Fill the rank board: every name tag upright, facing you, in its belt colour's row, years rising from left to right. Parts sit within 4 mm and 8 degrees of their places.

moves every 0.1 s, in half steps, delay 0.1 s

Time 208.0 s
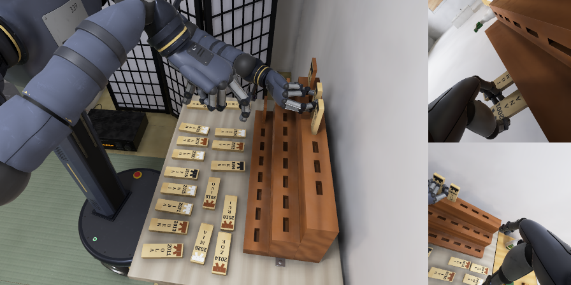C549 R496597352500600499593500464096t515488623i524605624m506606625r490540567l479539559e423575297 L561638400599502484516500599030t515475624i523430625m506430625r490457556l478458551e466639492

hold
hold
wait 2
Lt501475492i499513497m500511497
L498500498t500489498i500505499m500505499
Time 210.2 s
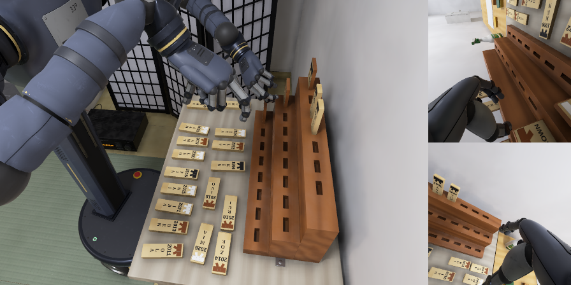C549 R496597352500600499593500464096t515488623i524605624m506606625r490540567l479539559e423575297 L536650425578561487516501599044t515483624i523424625m506424625r490459566l479461559e466611526

L461540561507500539500
L464542560507500539500
L466544558507500537500
L468546558507500537500
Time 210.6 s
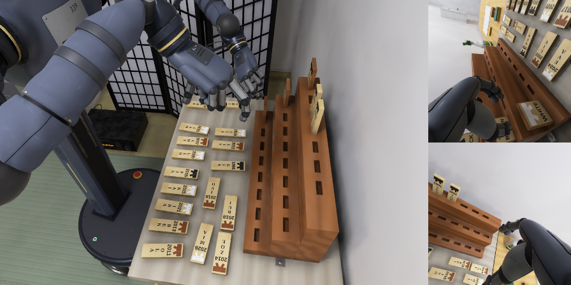C549 R496597352500600499593500464096t515488623i524605624m506606625r490540567l479539559e423575297 L527660440557582490516501599044t515483624i523424625m506424625r490460566l479461560e464600534

L470548556507500537500
L470552554505500537500
L473558551505500537500
L477560547507500537500
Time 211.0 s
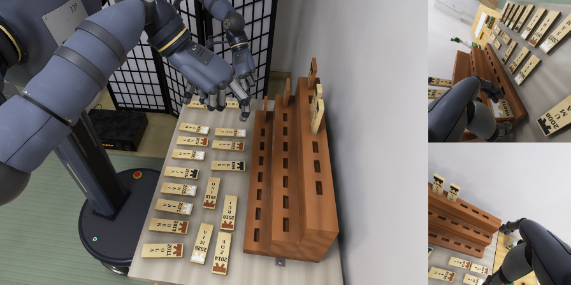C549 R496597352500600499593500464096t515488623i524605624m506606625r490540567l479539559e423575297 L520673454529596494515502599044t515483624i523424625m506424625r490460566l479461560e462598536

L483560534507500537500
L489556523507500537500
L492542511506500529500
L495526503504500519500
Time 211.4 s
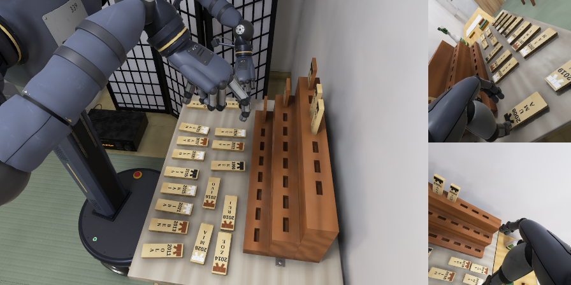C549 R496597352500600499593500464096t515488623i524605624m506606625r490540567l479539559e423575297 L517685460505600497515502599044t515483624i523424625m506424625r490460566l479461560e465605531

hold
L496502499
hold
hold
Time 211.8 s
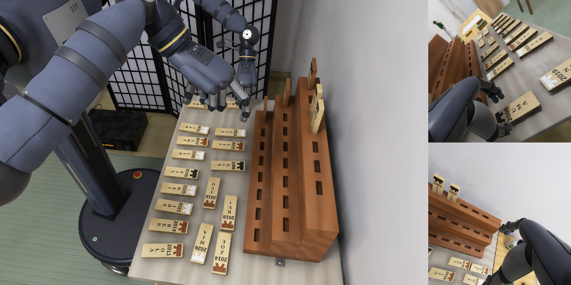C549 R496597352500600499593500464096t515488623i524605624m506606625r490540567l479539559e423575297 L516687461499600498515502599044t515483624i523424625m506424625r490460566l479461560e466606529

L498516498502500500500
L498532498
L496534497
L496526499t500496500i500504500m500504500
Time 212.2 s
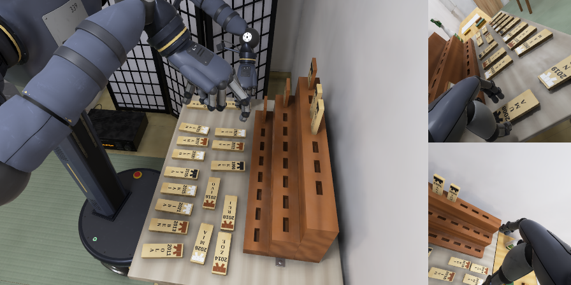C549 R496597352500600499593500464096t515488623i524605624m506606625r490540567l479539559e423575297 L517691461499600499515502599044t515483624i523424625m506424625r490460566l479461560e466609527

L496518499t500488500i500512500m500511500
L496512499t501493499i500503500m500503499
Lt500499500i500501500m500502500
L496504499t501491498i500504499m500505498r500500499l500500499
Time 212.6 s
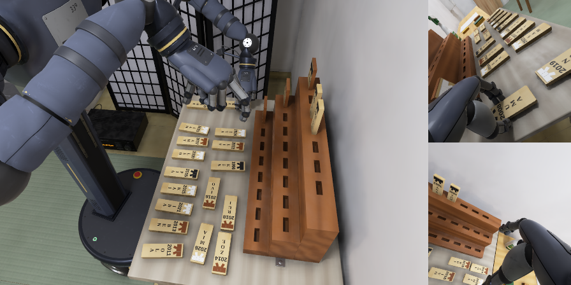C549 R496597352500600499593500464096t515488623i524605624m506606625r490540567l479539559e423575297 L517695461499600498515502599034t515478624i524429626m506429625r490460566l479461560e466611527

Lt502480495i499512497m499511497r500500497l500500498
Lt503469490i498516496m499516495l501500497
L496500497r500500497
L496490497499500494500t503469490i498515496r500500497l501499497
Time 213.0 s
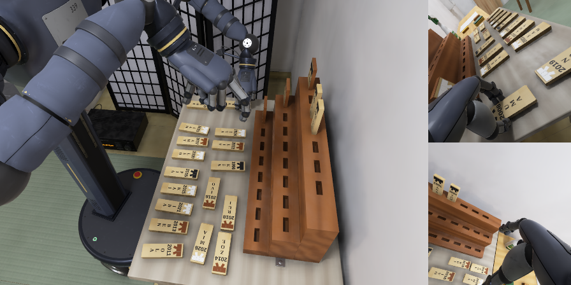C549 R496597352500600499593500464096t515488623i524605624m506606625r490540567l479539559e423575297 L517695461499600499515501599031t515477624i523431625m506431625r490460563l479461557e466611527

L497476494498500488500r500500497
L498454484497500477500r500500497l500500498
L498436469496500469500r500500497l500500498
L500426454494500467500
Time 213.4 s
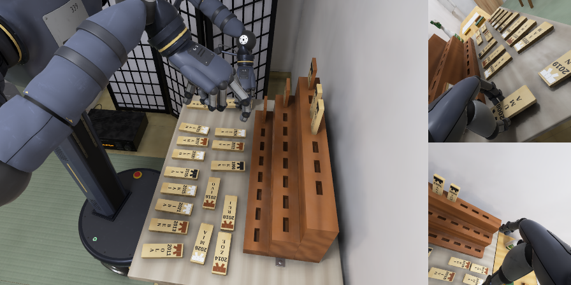C549 R497597352499600499593500464096t515488623i524605624m506606625r490540567l479539559e423575297 L517688458512599497515501599031t515476624i523431625m506431625r490460560l479460554e463605532

L504424438494500467500r500499498l500499498
L508426426494500467500
L509432422494500467500
L511436419495500465500r499499499l500499499
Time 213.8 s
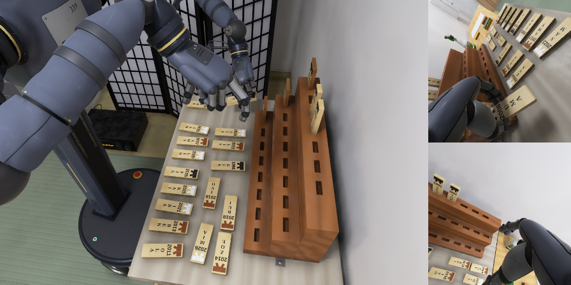C549 R496597352500600499593500464096t515488623i524605624m506606625r490540567l479539559e423575297 L520671445536593493516501599030t515476624i523431625m506431625r490459558l479460552e465602532

L511440417495500465500
L511444417495500465500
L514446415495500465500r500499499l500499499
L518450414495502465500
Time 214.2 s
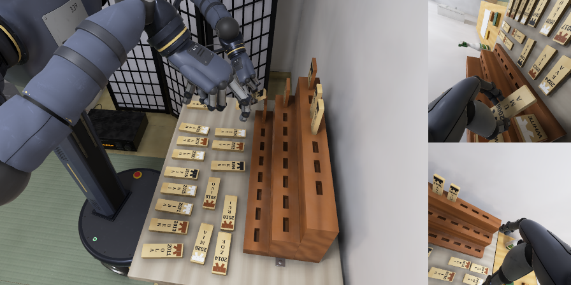C549 R496597352500600499593500464096t515488623i524605624m506606625r490540567l479539559e423575297 L526657427559580490516501599030t515476624i523431625m506431625r490459557l478459551e470609524

L518452412495502465500
L520454412495500465500
L522456412495500465500
L524460410495500465500
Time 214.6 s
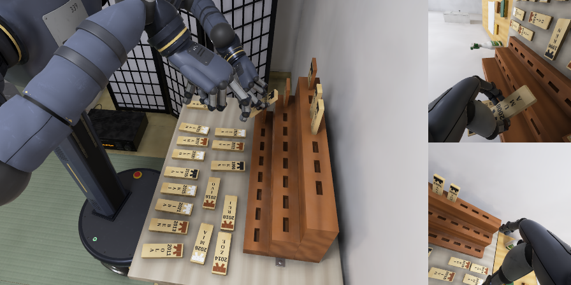C549 R496597352500600499593500464096t515488623i524605624m506606625r490540567l479539559e423575297 L532645408578561487516501599030t515476624i523431625m506431625r490458556l478458551e475620509

L526462411495500465500
L531464409495500465500
L537468410495502463500
L542476413495502463500
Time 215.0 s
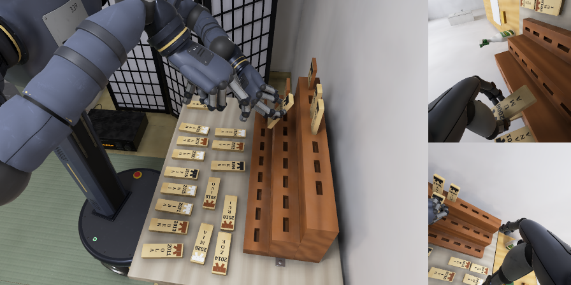C549 R496597352500600499593500464096t515488623i524605624m506606625r490540567l479539559e423575298 L540636388591538485516500599030t515476624i523431625m506431625r490458556l478458551e478628490

L548482418495500465500
L552492430495500465500
L552502445495502465500t502470490i499515496r500499499
L539510467496502473500
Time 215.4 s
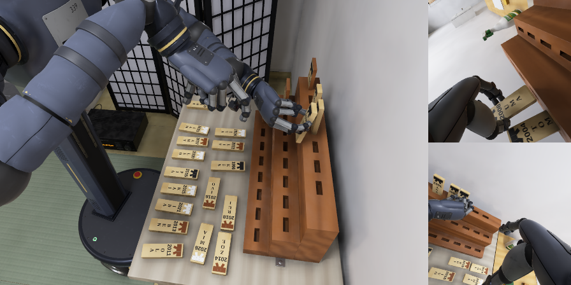C549 R496597352500600499593500464096t515488623i524605624m506606625r490540567l479539559e423575298 L552631371598513484516500599030t515476624i523431625m506431625r490458556l478458551e476634472

L522514487498502482500
L508512497499500490500
hold
hold
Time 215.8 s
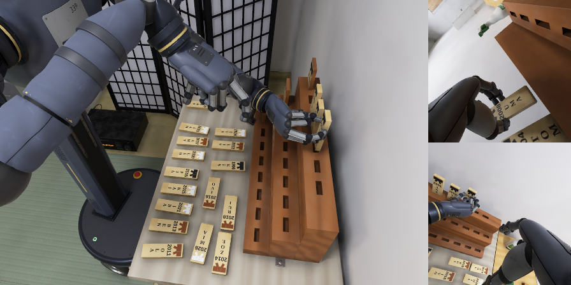C549 R496597352500600499593500464096t515488623i524605624m506606625r490540567l479539559e423575298 L557633368599501484516500599030t514476624i524431625m506431625r490457556l478458551e473637467

hold
hold
L494502501
L489502505498500498500
L492506503
